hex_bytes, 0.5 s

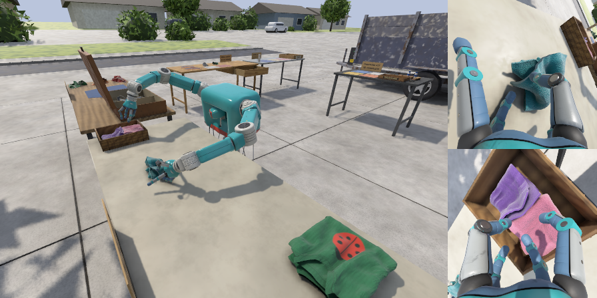R -642 502 1321, -33 91 -24, 75 41 52, 25, tips 0 -32 123, 43 0 123, 0 7 123, -43 0 124. L -303 598 834, -75 56 35, -51 -83 23, 37, tips 0 25 124, 92 0 112, 0 -25 123, -94 0 110. Base. Camera 640, 0 49 87, 100 1 0

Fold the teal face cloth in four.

800800800800800800CD180080080080080080080080080080080080080984A89F800800800B4E800800800800800800800800800800800800800800800
